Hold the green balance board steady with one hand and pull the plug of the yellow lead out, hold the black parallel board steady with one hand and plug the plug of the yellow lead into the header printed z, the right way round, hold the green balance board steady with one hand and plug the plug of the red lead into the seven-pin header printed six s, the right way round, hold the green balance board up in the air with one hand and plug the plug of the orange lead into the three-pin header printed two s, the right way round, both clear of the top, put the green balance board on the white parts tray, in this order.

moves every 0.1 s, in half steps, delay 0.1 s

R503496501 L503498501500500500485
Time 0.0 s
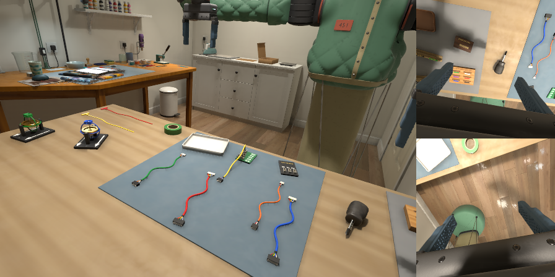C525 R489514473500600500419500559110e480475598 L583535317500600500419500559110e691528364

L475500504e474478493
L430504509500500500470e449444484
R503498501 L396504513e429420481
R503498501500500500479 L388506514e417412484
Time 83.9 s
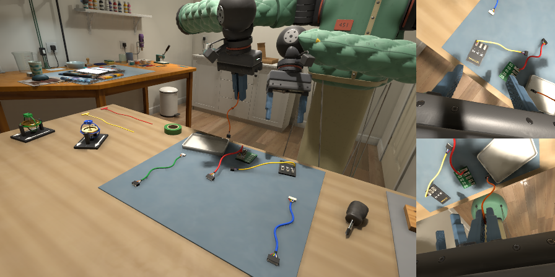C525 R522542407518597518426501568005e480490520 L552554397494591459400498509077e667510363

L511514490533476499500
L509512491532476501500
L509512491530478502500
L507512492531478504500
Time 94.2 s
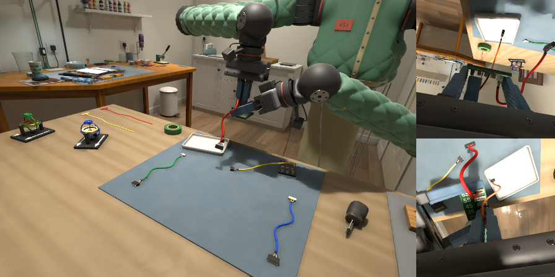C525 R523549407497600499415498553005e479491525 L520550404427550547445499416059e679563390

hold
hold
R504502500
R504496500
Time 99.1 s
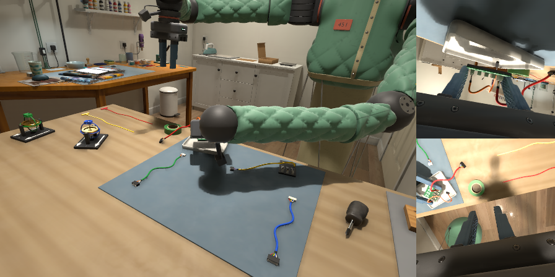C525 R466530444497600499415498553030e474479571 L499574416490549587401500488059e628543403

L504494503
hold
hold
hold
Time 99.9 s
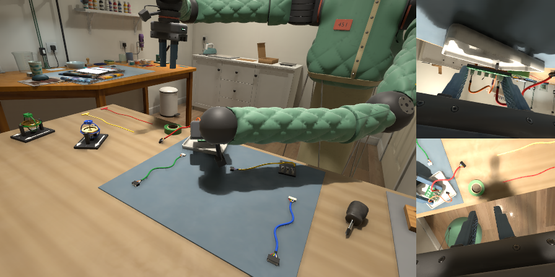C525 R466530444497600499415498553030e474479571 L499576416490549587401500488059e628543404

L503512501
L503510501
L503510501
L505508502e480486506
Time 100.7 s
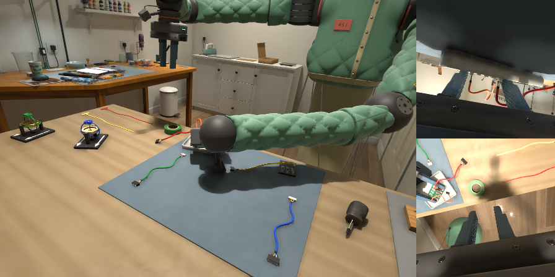C525 R466530444497600499415498553030e474479571 L499580416490549587401500488059e627544404

L503496501500500500510
hold
hold
L503494501
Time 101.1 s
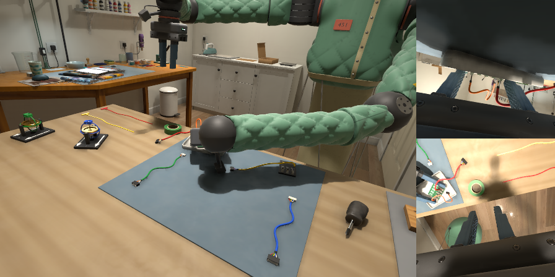C525 R466530444497600499415498553030e474479571 L499580416490549587401500488069e627544404

hold
hold
hold
L503492494
L504486482
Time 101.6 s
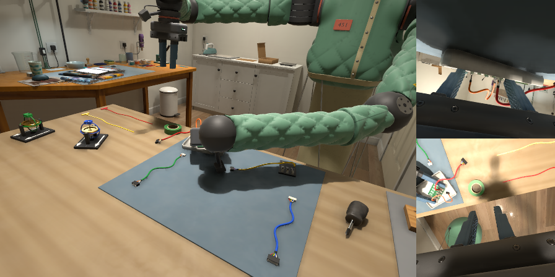C525 R466530444497600499415498553030e474479571 L499580416490549587401500488069e627544404

L507478469
L507474462
L508472460
L509468461
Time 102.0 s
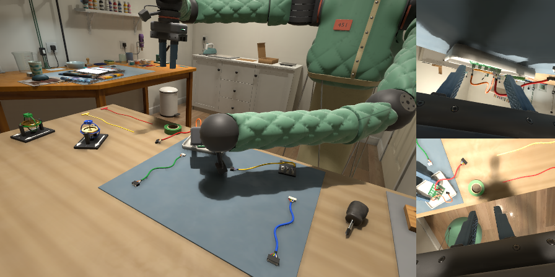C525 R466530444497600499415498553030e474479571 L500577411490549587401500488069e627541402

L508458469
L507446478
L503436489
L504430495
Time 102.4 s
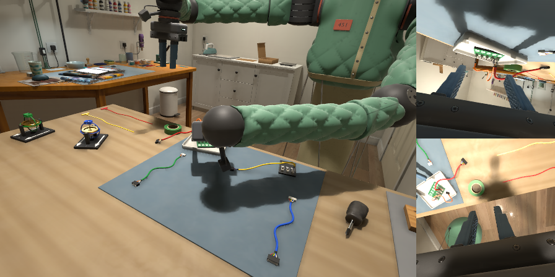C525 R466530444497600499415498553030e474479571 L501569404490549587401500488069e627537399

L503442501
L504460503
L504480503
hold
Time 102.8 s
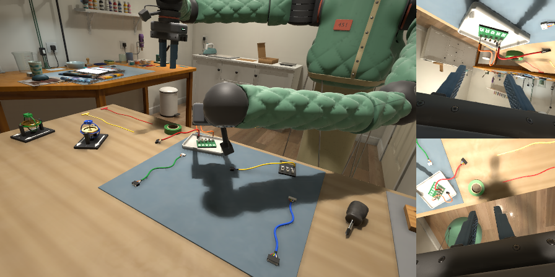C525 R466530444497600499415498553030e474479571 L501558403490549587401500488069e627534397

L503496501
hold
hold
hold
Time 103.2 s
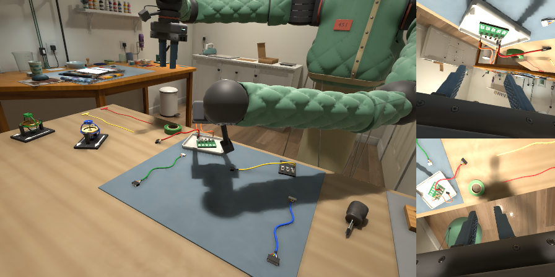C525 R466530444497600499415498553030e474479571 L501558403490549587401500488069e627534396

hold
hold
hold
hold
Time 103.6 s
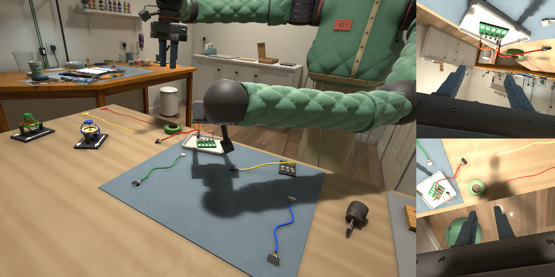C525 R466530444497600499415498553030e474479571 L501558403490549587401500488069e627534396

done
